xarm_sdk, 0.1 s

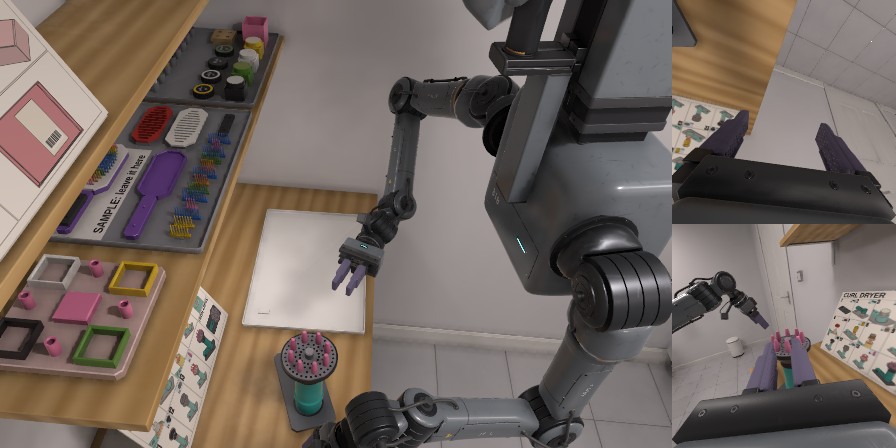R 370 -93 264, 54 84 -1, 84 -54 1, 23. L 478 301 204, 48 6 -88, -2 100 6, 94. Base. Camera 515 698 1175, -11 -73 -67, -99 12 4
right.set_servo_cartesian([369.6, -93.1, 264.1, 135.5, -89.1, 101.7])
right.set_gripper_position(206)
left.set_servo_cartesian([478.5, 300.6, 203.8, 176.1, 28.4, 179.1])
left.set_gripper_position(850)
base.move(0.0, 0.0, 0.0)

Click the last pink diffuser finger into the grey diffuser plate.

right.set_servo_cartesian([361.7, -103.4, 259.1, 125.0, -89.3, 112.4])
left.set_servo_cartesian([478.4, 301.1, 203.7, 176.1, 28.4, 179.1])
